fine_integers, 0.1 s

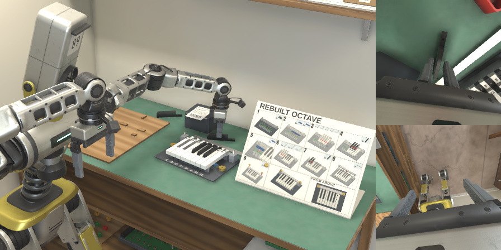R 322 -113 341, 0 0 -100, 0 -100 0, 110. L 256 725 32, 0 0 -100, 38 -92 0, 23. Base. Camera 1098 -967 1033, -45 77 -46, 86 52 2
32214,-11253,34119,-31393,-1,-3,11000,25550,72464,3232,30796,6125,-26,2294,0,0,0

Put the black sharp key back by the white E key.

32228,-11250,34114,-31394,2,-2,11000,25625,72495,2795,30800,6137,-4,2294,-3,0,0
